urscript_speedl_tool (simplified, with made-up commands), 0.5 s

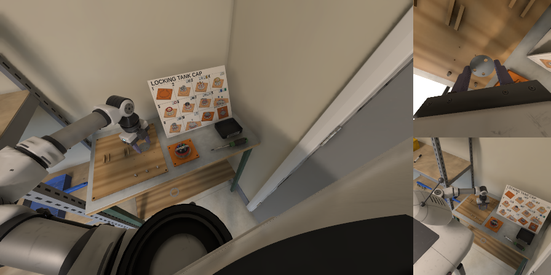R -293 512 384, -1 100 0, 39 0 92, 53. Base. Camera 1388, 0 76 65, 100 0 0

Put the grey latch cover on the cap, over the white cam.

speedl(in_tool([-0.197, 0.100, -0.002, 0.00, 0.00, 0.05]), a=5)
rq_move(156)
set_base([0.000, 0.000, 0.000])
